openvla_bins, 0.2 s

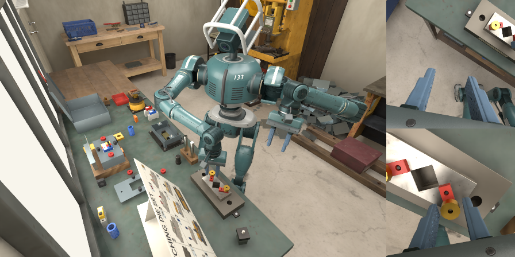R 83 193 919, 3 79 61, -97 -12 21, 34. L 311 63 785, -15 91 39, -80 -35 49, 44. Base. Camera 788, -3 -79 -61

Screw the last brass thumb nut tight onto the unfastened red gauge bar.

128 128 128 125 66 80 78 128 128 128 128 128 128 101 128 128 128
